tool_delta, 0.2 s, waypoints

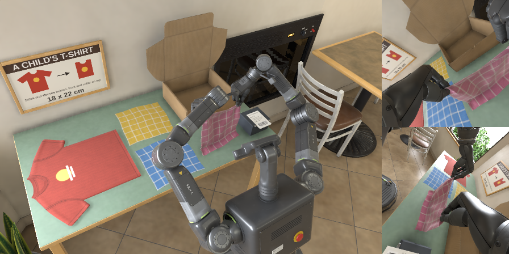R 269 943 1101, 1 100 0, -91 1 -41, 0, tips 15 42 126, 16 54 126, 6 45 63, -10 43 56, -22 41 51. L 98 943 1003, 1 100 -1, 50 -1 -87, 0, tips 13 -42 124, 21 -51 126, 5 -49 126, -12 -47 122, -27 -49 109. Base. Camera 1157, 3 71 70, 100 -4 0

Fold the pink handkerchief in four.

R485501512500500500500t503526490i505475489m500500500r500500500l500500500 L500485512500500500500t506472486i499518492m500508496r500500500l500499500 B500500500
